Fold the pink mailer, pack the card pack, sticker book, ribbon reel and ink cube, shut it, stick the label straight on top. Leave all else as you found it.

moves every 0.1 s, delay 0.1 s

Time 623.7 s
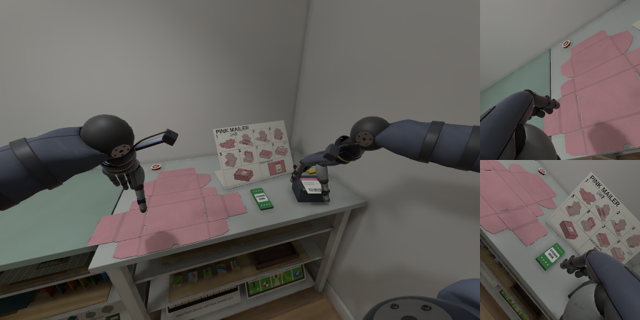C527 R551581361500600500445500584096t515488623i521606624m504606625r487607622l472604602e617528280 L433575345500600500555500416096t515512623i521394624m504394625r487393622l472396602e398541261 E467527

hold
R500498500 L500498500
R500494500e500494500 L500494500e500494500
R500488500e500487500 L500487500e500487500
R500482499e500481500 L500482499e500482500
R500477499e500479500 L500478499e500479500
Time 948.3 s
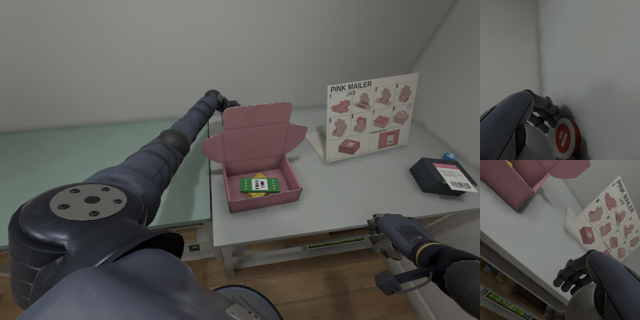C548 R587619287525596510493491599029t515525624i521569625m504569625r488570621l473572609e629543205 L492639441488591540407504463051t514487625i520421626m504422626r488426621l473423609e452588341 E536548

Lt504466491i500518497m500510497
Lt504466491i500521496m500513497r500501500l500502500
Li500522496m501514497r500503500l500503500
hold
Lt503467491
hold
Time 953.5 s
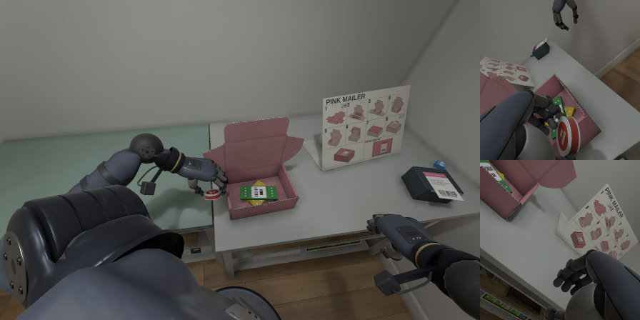C548 R587619286525596510493491599029t515525624i521569625m504569625r488570621l473572609e630543204 L480620324514599498401513495046t514484624i522420626m504425625r488429621l473427609e389598280 E536548

L527500507500497514500
L522501508502496511500t503473494i498521496e518477550
L520501508504495509500e526501535
L525501509507494508500e540528527
L533502512510494508500e553539526
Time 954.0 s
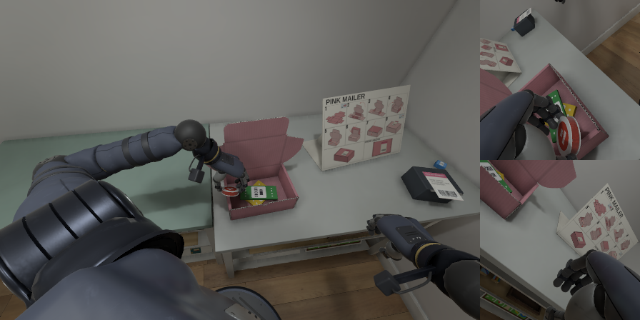C548 R587619287525596510493491599029t515525624i521569625m504569625r488570621l473572609e629543204 L493621328488599497401488490046t515484624i522420625m504425625r488429621l473427609e398586314 E536548

L537502514514494506500
L537502515517494502500
L531502512517495497500
L524502508517496493500
L524502509516498491500t502473493i498521496
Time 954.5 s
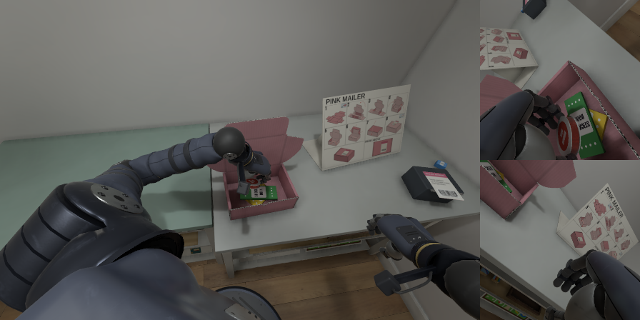C548 R586619286525596510493491599029t515525624i521569625m504569625r488570621l473572609e629543204 L510622336480596520404485475046t515484624i522420625m504425625r488429621l473427609e423602323 E536548

L530503512514499490500
L524503510510500493500
hold
L501500501
L499500500500500499500
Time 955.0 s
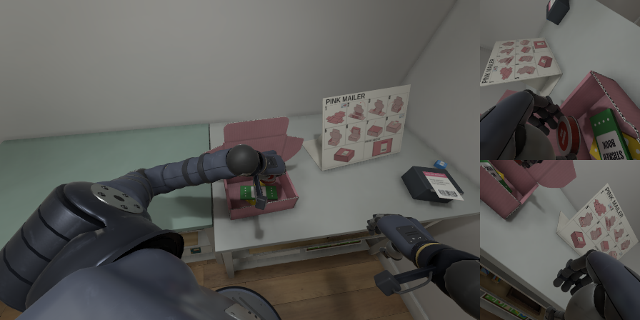C548 R586619286525596510493491599029t515525624i521569625m504569625r488570621l473572609e629543204 L522623341491591539404503472046t515483624i521419625m504425625r488429621l473427609e429608321 E536548

hold
hold
L500514500t501473494m502508498
L500533501
L499542501
